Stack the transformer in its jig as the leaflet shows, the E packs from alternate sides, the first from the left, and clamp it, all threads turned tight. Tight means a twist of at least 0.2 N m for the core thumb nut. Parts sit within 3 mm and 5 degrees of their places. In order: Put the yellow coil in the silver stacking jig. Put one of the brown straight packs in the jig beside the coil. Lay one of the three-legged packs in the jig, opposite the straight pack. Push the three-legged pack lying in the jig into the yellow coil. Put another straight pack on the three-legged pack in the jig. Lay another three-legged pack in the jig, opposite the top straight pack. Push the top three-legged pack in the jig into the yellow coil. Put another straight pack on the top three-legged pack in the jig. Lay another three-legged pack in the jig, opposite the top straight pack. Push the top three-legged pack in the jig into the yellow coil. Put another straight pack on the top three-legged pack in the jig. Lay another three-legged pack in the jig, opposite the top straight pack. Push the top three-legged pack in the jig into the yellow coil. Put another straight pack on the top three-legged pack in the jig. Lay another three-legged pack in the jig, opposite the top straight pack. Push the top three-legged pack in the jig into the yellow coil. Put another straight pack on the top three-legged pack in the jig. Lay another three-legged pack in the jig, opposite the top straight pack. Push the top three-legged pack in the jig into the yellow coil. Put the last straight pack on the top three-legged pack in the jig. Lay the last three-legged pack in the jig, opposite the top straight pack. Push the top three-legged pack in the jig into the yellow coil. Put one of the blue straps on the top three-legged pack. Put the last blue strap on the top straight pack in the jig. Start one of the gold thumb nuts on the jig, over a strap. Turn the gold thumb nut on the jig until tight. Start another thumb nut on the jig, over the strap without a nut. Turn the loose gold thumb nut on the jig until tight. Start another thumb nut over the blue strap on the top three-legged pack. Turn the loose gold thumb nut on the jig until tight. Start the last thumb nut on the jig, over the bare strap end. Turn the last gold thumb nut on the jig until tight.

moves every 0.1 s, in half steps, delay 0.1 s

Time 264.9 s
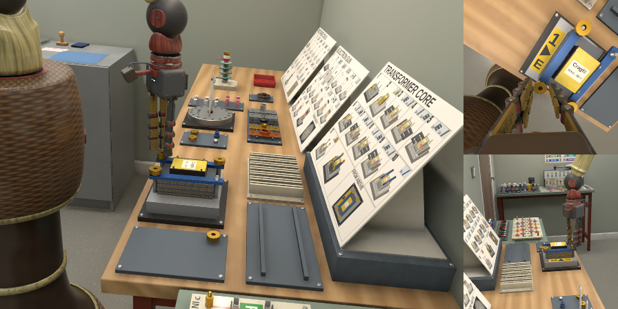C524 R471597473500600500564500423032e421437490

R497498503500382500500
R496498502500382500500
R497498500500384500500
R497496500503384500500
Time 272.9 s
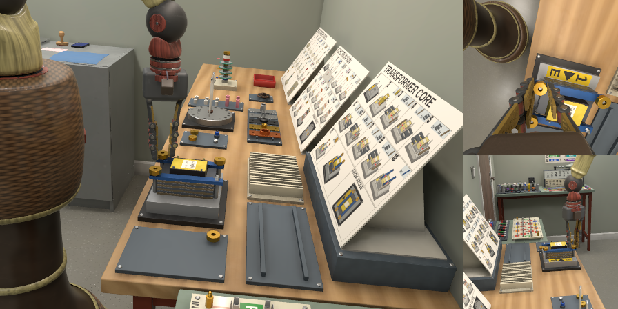C524 R471599473500600500599500513024e422439490

R497496503500616500500
R497496503500616500500
R497496503500616500500
R497496503500614500500
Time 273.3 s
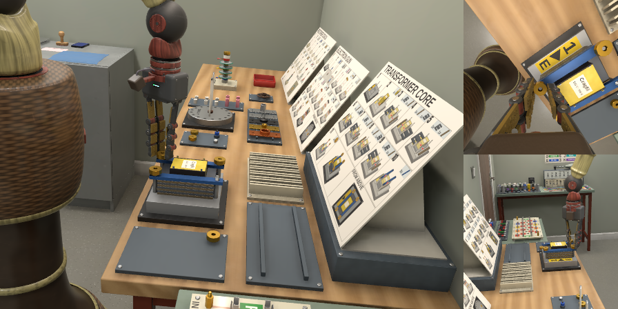C524 R471599473500600500576500435024e422439490

R497496503500614500500
R499496504498616499500
R500498503498618499500
R502498501500616500500
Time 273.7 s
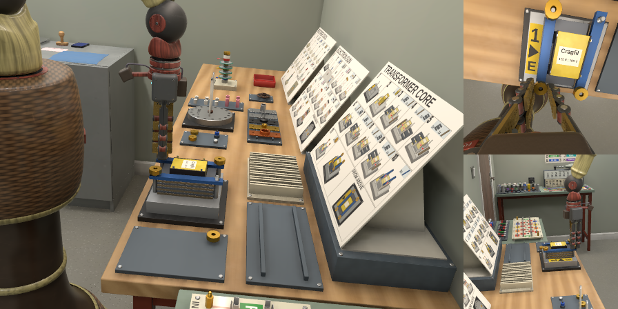C524 R471599473500600500504500400024e422439490

R502496501500616500500
R502496501498616499500
R500496500498610499510
R500496500498572499507
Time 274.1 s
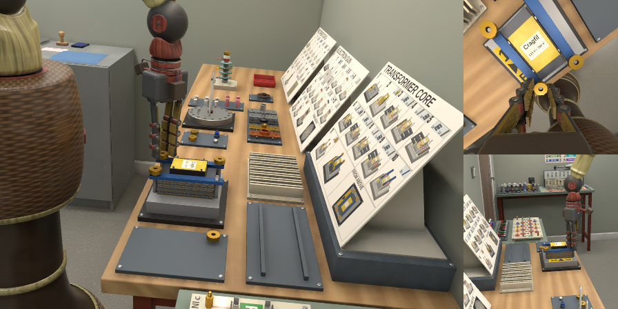C524 R471599473499600500429499429024e423439490

hold
hold
hold
hold
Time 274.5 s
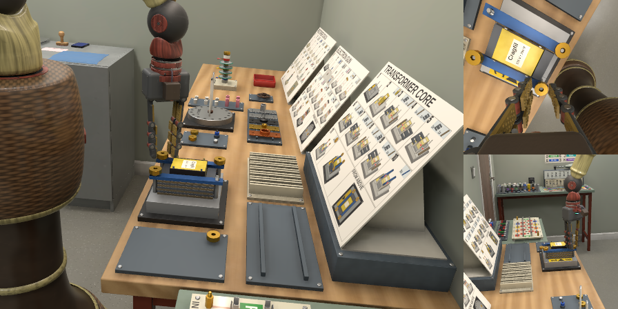C524 R471599473499600500411499455034e423439490

R496496502501496498500
R497488500501478498500
R497482500500452500500
R499484502500422500500
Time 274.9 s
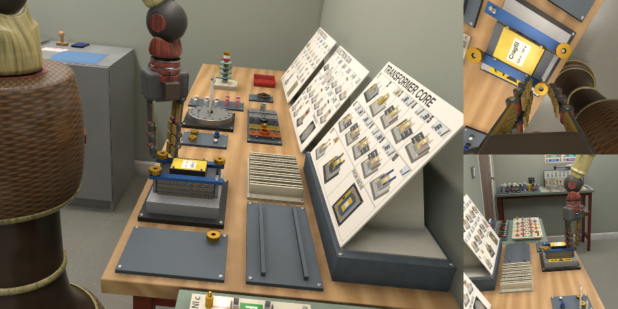C524 R471598473500600500414500449031e422438490

R497492503500398500500
R499496502500386500500
R499498502500384500500
R499498502500386500500
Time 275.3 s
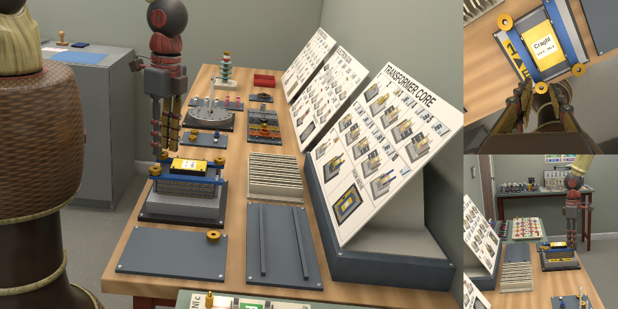C524 R471597473500600500464500407031e421437491

R497498500502386501500
R497496500502384501500
R499496502501384498500
R497496503501384498500
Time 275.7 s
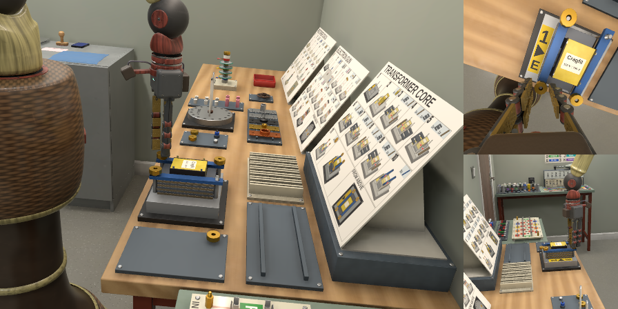C524 R471597473499600500544500410031e421438490

R495496503500386500500
R495496503500386500500
R497498503501384498500
R496498502503384500500
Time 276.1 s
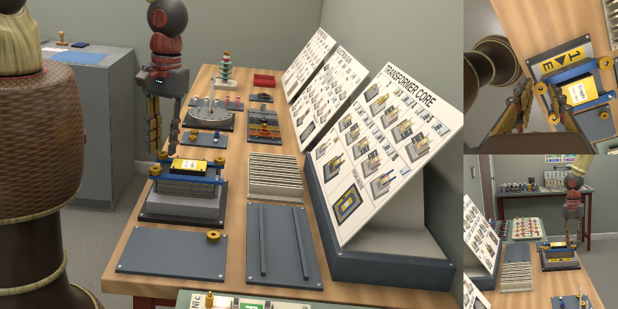C524 R471597473500600500596500472031e421437491

R494498500500386500500
R496498499500386500500
R494500500500390500500
R496504502500414500500
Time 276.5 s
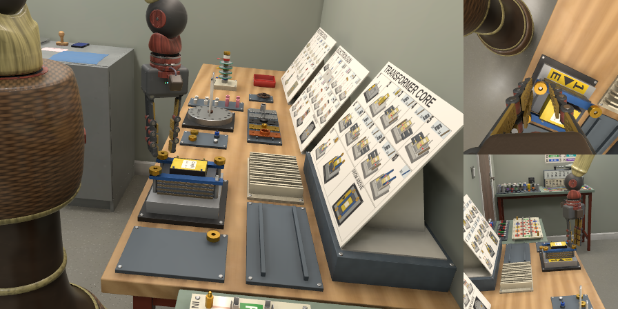C524 R471597473500600500586500552031e421437491

R496510502500446500500
R497506500501474498500
R497500500
hold
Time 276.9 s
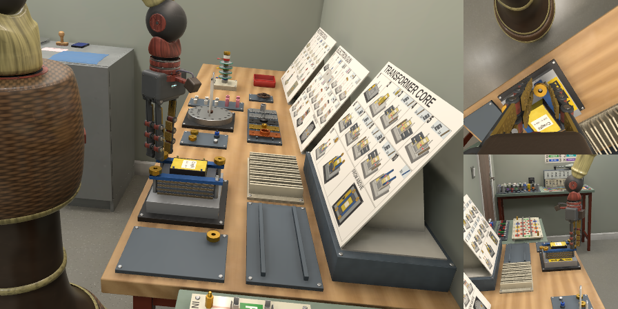C524 R470599473500600500555500584031e422438490

hold
R497498500500500500484
hold
hold
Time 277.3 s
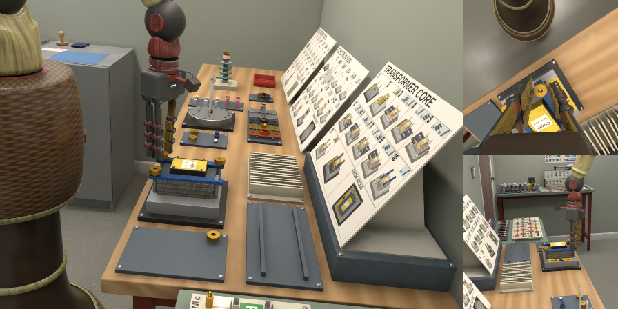C524 R470599473500600500554500584031e422438490

hold
hold
hold
hold
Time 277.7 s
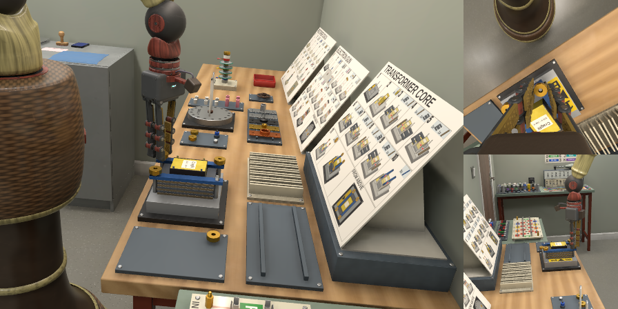C524 R470599473500600500554500584025e422438490

hold
R497496503500508500500
R497496503500546500500
R499496504499590502500
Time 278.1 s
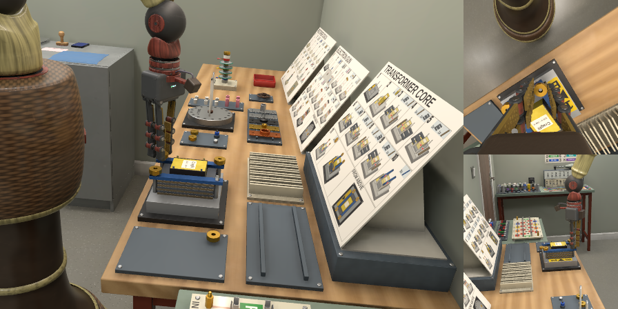C524 R470599473500600500556500583025e422438490

R498496506499612502500
R496496507500618500500
R498496509500618500500
R501496508500620500500
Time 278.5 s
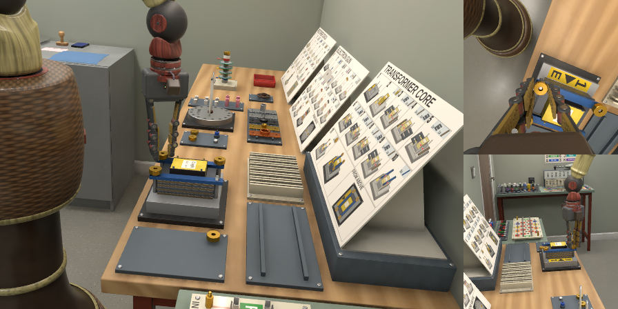C524 R471599473500600499596500527024e422438490

R501496508501620498500
R503496508501612498500
R503496505501572498500
R503496505501530498500
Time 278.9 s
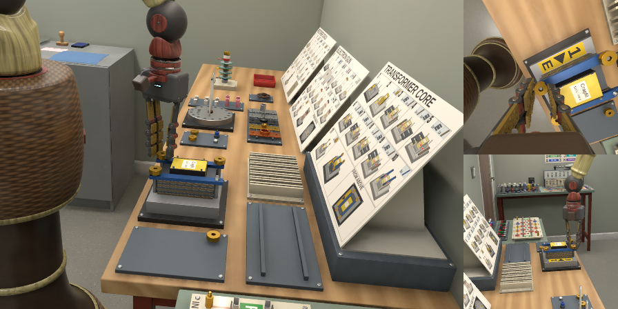C524 R471599473500600499586500448025e423439491

hold
hold
R500498503501550498500
R502498501501590498500
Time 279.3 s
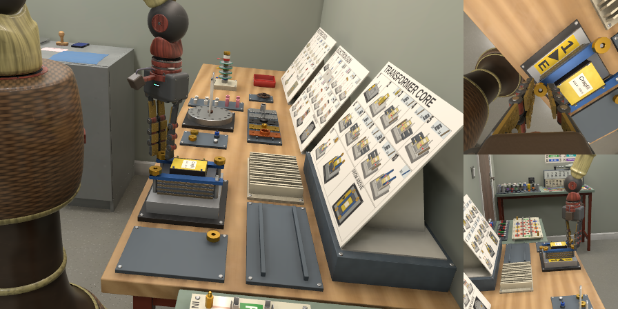C524 R471599473500600499578500438024e423439491

R502498501501574498500
hold
hold
hold
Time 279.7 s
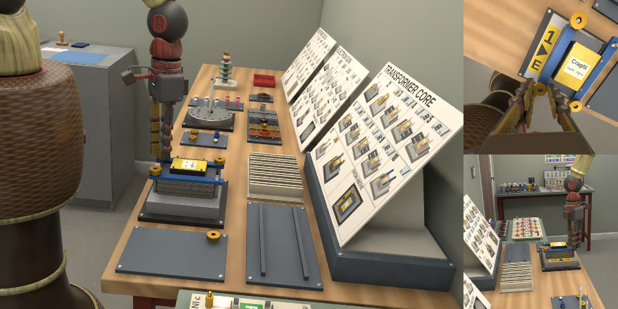C524 R471599473500600500545500411024e423439490

R503496503500550500500
R503496503498590499500
R506496502500572497500
R507496501501530496500
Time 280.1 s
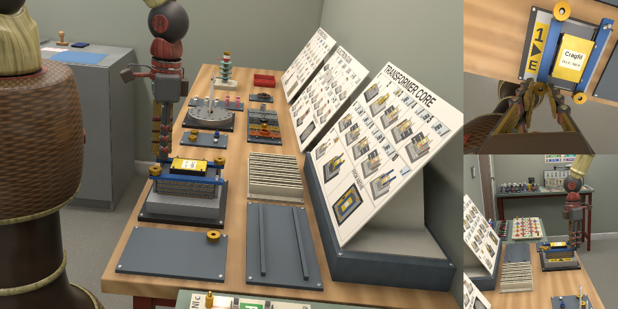C524 R471599473498600499516500401024e423439490

hold
R506496502
R506496502500510497500
R506496500500550497500
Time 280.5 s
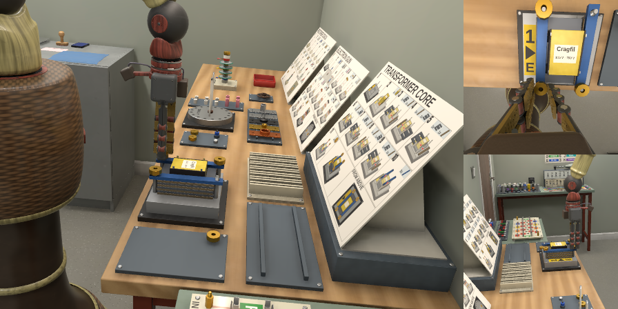C524 R471599473499600500504500400024e423439490

R506496500500588497500
R502496501500570497500
R502496501500530497500
R504496501
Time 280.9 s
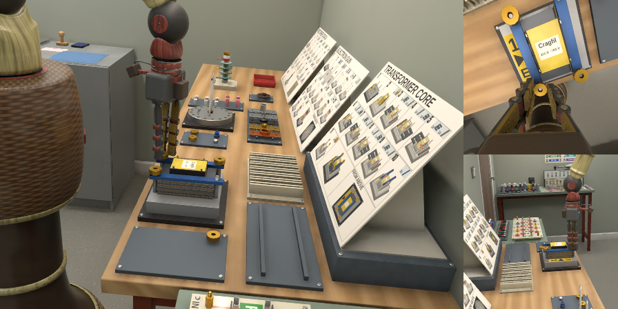C524 R471599473499600500463500407025e423439490

hold
R504496501500502497510
R504496501500502497509
hold
hold
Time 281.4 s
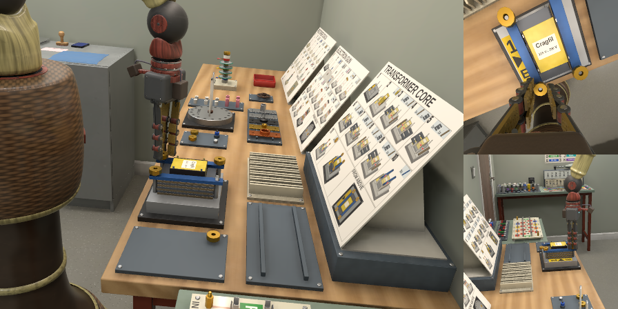C524 R471599473499600500460500408024e423439490

hold
hold
hold
hold
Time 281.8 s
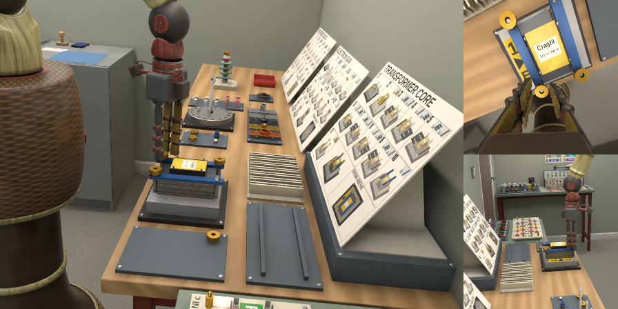C524 R472599473500600500460500408033e423439490

R497496500
R498494499500498500504
R506476490500484500500
R515460476500464500500
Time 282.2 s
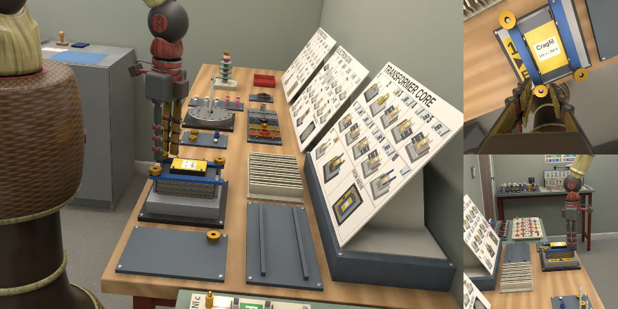C524 R472599472500600500461500408033e423439490

R528464455500434500500
R539484439500410500500
R547498430502396501500
R548502428500394500500
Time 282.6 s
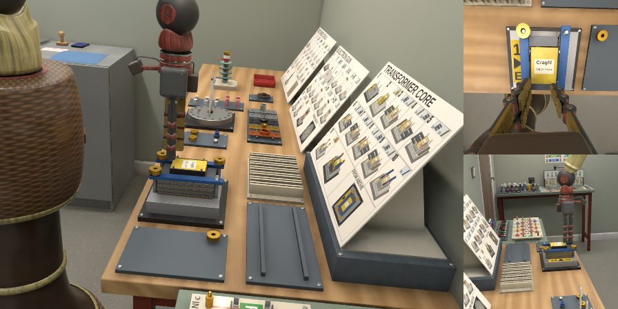C524 R478593462500600500512500401037e422438486

R546506428500394500500
R543506431500394497500
R543510431500394497500
R544514430500394497500
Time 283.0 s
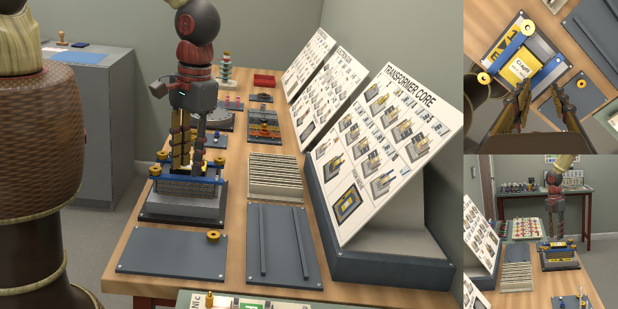C524 R489595447500600501577501436037e429444478

R546520431498394499500
R545524433498394499500
R539534439498394499500
R535542443500396497500
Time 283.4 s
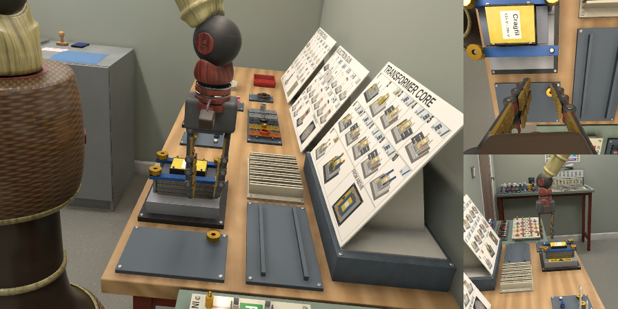C524 R498601432499600500600501507037e436453469

R524552460501402498500
R515554473498414499500
R506534490498448499500
R498510499498480499500
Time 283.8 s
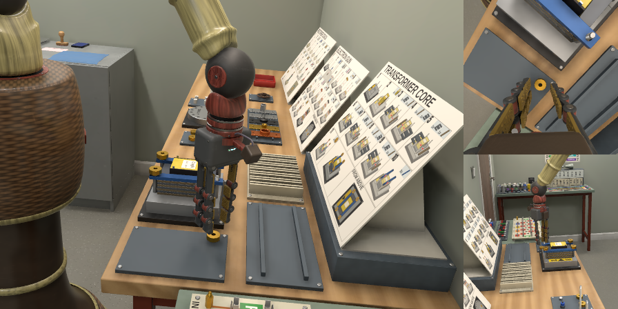C524 R503612424499600500575501567037e443464462

hold
R495496503
R499498502
R500510500
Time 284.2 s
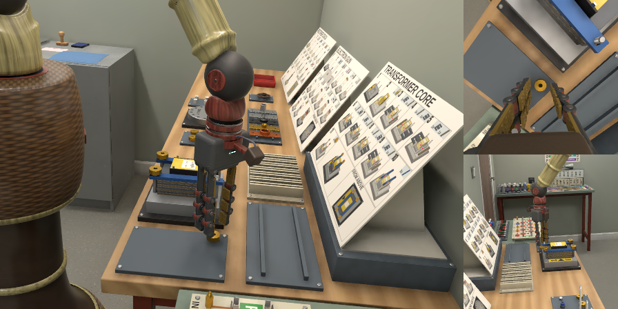C524 R503612424499600500572500569037e444465462

R497520500
R496522502
R496514502
R496504502
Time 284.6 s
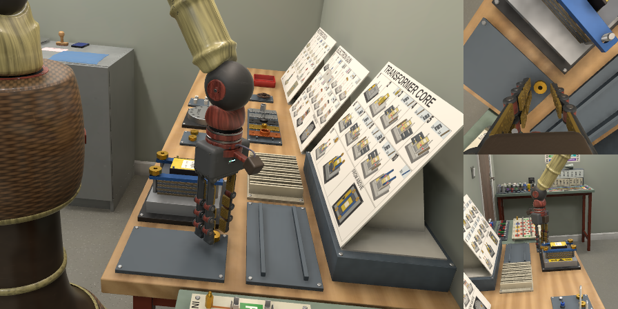C524 R503616424499600500572501569037e445468461

R496500502
hold
R497496500501500498478
R499496502
hold
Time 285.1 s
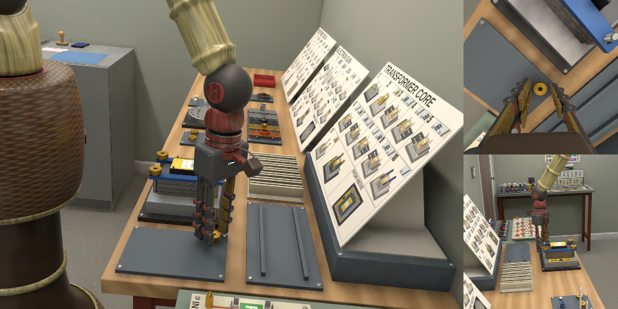C524 R503617424500600500572500569037e445468461

hold
hold
R497496500
hold
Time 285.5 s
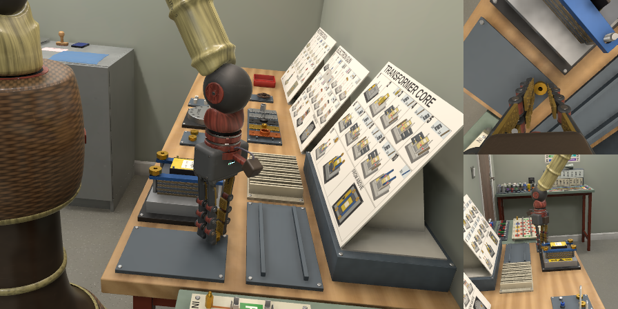C524 R503617424500600500572500569025e445468461

hold
hold
hold
R497464516498496499500
R497430534498490499500
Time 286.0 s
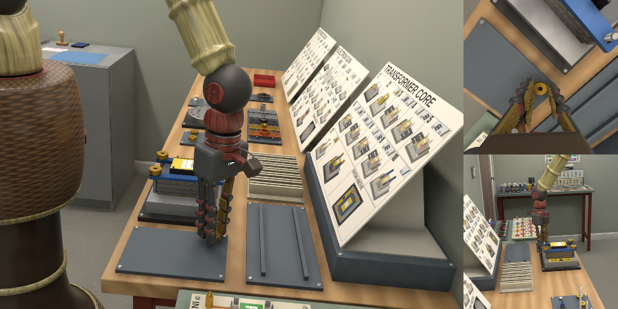C524 R503617424500600500572500569024e445468460

R497410556500484500500
R495416577500482503500
R497422587500480503500
R498432588502480501500
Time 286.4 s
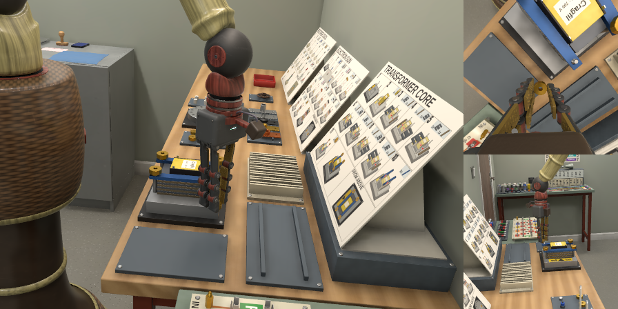C524 R503602434500600499565500576024e440456469

R497460577503482500500
R495488561503486500500
R495502533502492501500
R497500513
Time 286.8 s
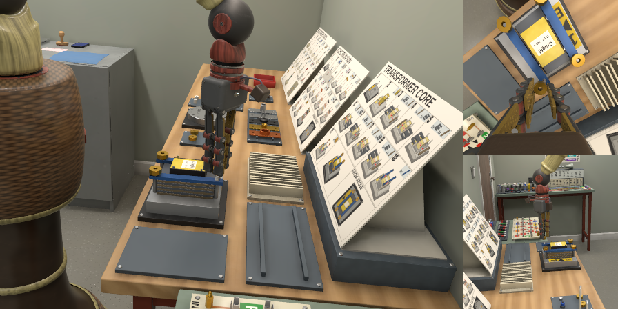C524 R503594450500600499555500583024e437448479

hold
hold
R497500500
R499506502
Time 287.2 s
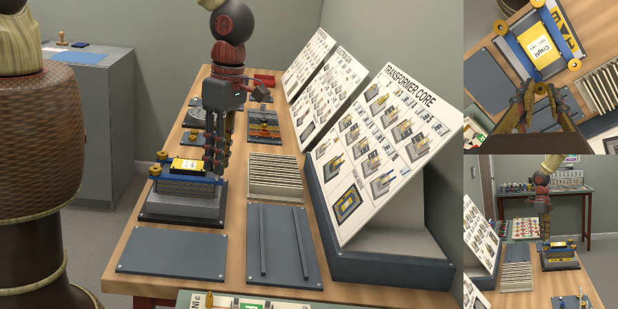C524 R503594452500600500554500584024e437448480

R499512502
R499512502
R496506502
hold
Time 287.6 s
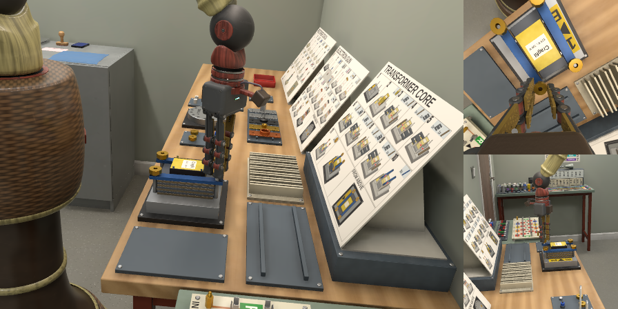C524 R503597452499600500554500584024e438450479

hold
R497496500498546499500
R497498500500594500500
R499498502500616500500
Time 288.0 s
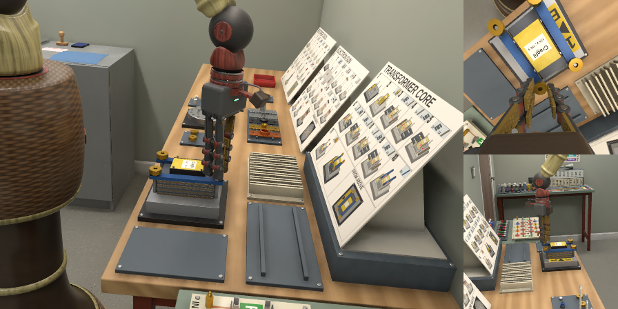C524 R503597452500600500563500577024e438450479

R497496500500616500500
R499496502498618499500
R499494502498618499500
R497494503500618500500
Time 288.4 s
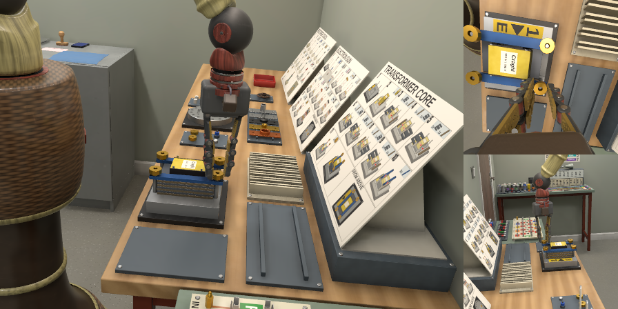C524 R503597452500600500600500504024e438450479

R497494503500618500500
R497494503500618500500
R497494503500618500500
R497494503500618500500
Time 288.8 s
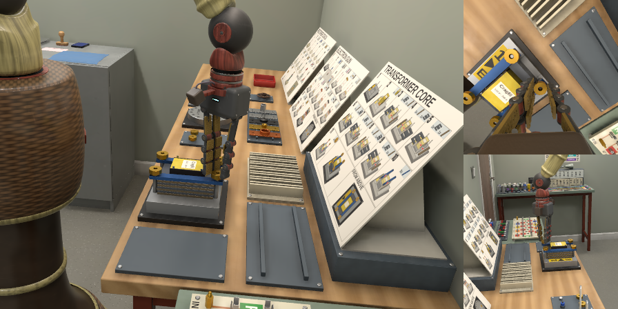C524 R503598451500600500569500428024e438450479

R497496503500618500500
R499496504498618499500
R499496504498618499500
R499494504500618500500
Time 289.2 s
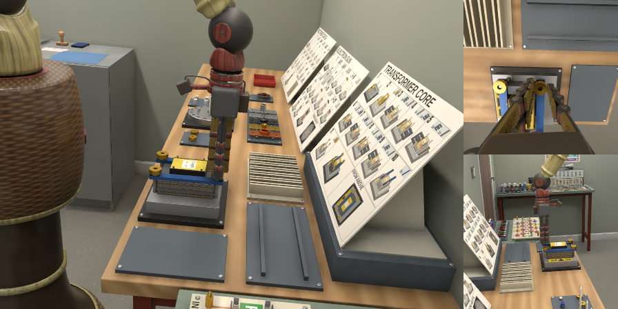C524 R503598451500600500492500400024e438450479

R500494503500618500500
R500494503500618500500
R500496503498618499500
R500496503498618499500
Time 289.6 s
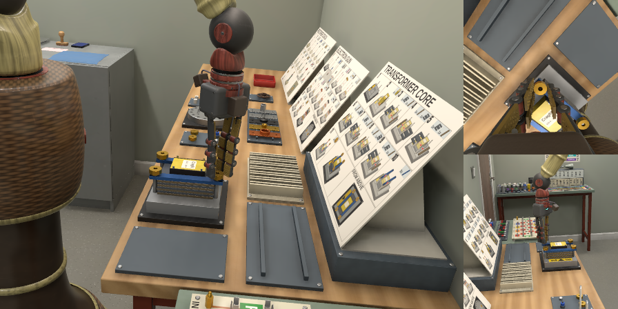C524 R503598451499600500420499440024e438450479

R500496503498618499500
R500496503498618499500
R500496503498618499500
R500496503498618499500
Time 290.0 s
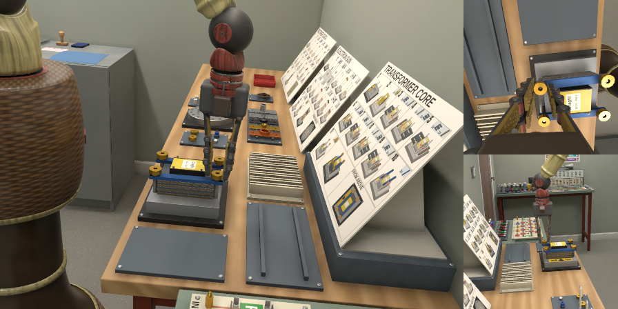C524 R503598452499600500402499521024e438450479

R500496503500618497500
R502496501498618499500
R500496500498618499500
R500496500498618499500
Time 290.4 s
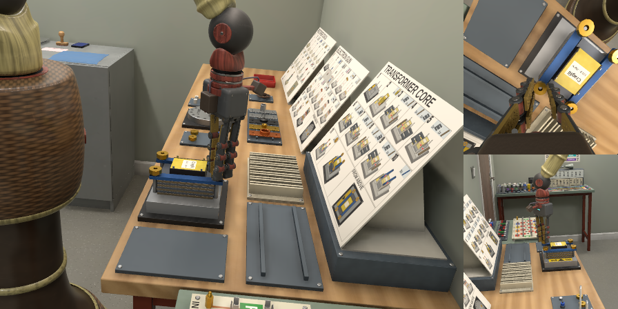C524 R503598452499600500451499587024e438451479

R499496502498610499510
R499496502498570499508
R499496502498528499500
hold
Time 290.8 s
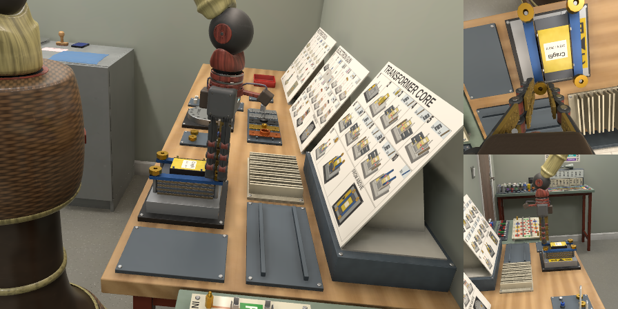C524 R503598452500600501520499598024e438451479

hold
hold
R497496500500496500500
R497492500500476500500
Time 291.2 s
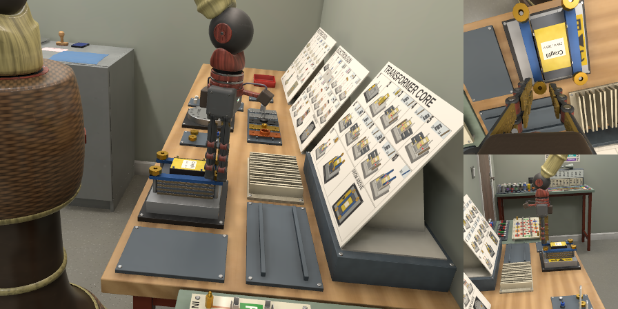C524 R503598452500600500522500597032e438450479

R497488500500452500500
R497490500500424500500
R496494502500404500500
R496498502500394500500
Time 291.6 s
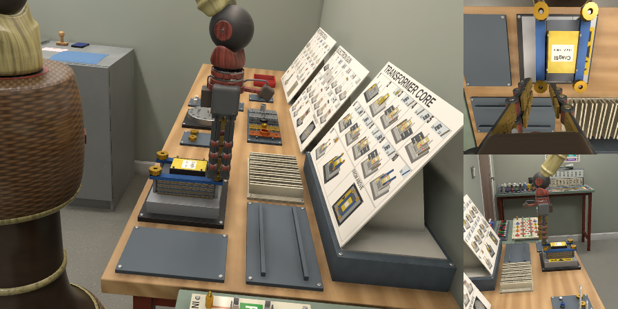C524 R503596452500600500491500600032e438450479

R497496500501390498500
R497496500501390498500
R497496500500392500500
R497498503500392500500
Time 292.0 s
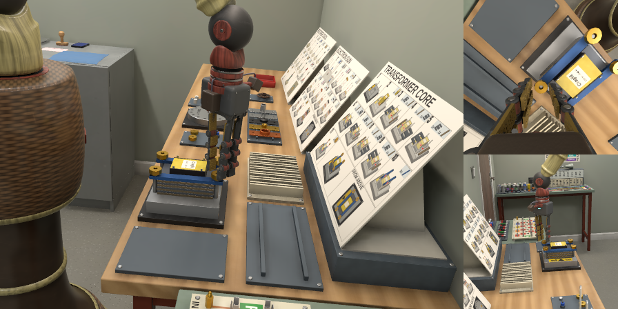C524 R503596452500600500423500564032e437450479

R499496502502390501500
R497496500502390501500
R497496500500392500500
R496496502501392498500
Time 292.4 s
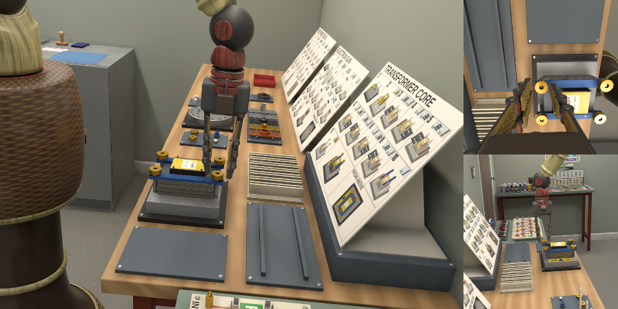C524 R503597452500600500400500491032e438450479

R496496502501392498500
R497496500500392500500
R497498500500390500500
R499498502500390500500
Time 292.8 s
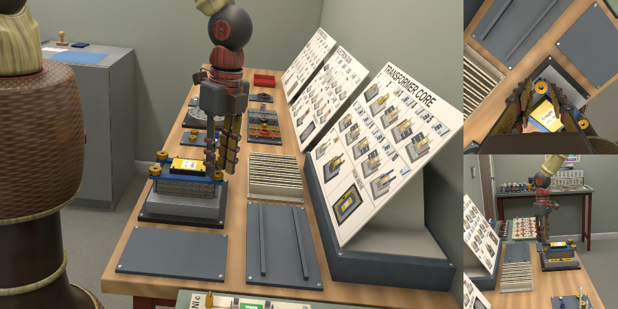C524 R503597452500600500435500424032e437450479

R497500500500396500500
R497504500500420500500
R497510500500448500483
R499508502500474500500
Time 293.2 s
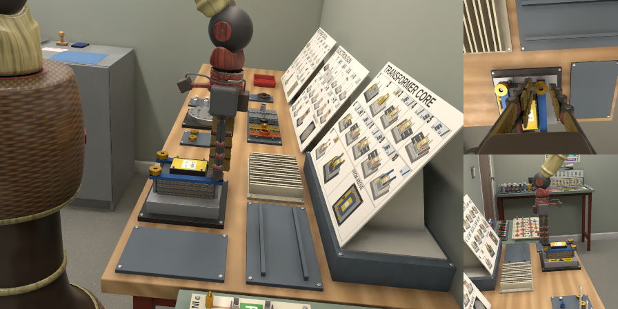C524 R503597452500600500500500400032e438450479

hold
hold
R496494502
hold
